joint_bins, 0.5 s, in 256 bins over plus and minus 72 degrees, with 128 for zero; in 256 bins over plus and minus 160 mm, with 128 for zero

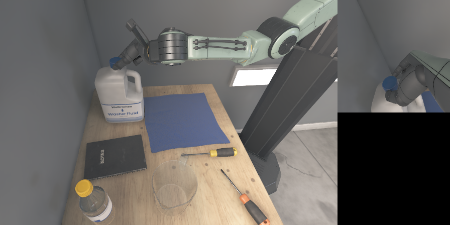R joints 31 50 49 -58 -79 139, 649 -579 268, 40 -68 -61, -87 -50 -1, 25, tips 18 25 148, 20 85 150, 8 54 76, -14 52 67. Torso joints 800. Camera 999 -117 594, -58 -39 -72, -60 80 5

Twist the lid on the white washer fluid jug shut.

128 127 131 128 127 126 67 127 120 129 128 136 129 128 128 128 128 128 128 128
